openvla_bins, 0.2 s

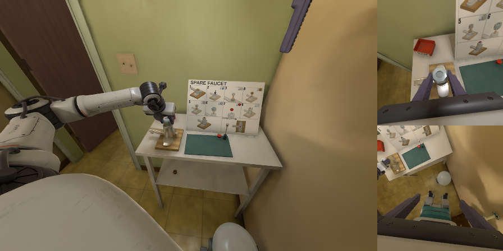R 185 -83 128, 0 80 60, 79 37 -49, 128. L -114 -23 672, 7 34 94, 99 8 -10, 45. Base. Head 38 37. Camera 516, 0 -80 -60

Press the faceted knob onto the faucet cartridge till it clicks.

128 125 132 127 128 128 255 128 130 129 128 128 128 66 128 128 128 128 128
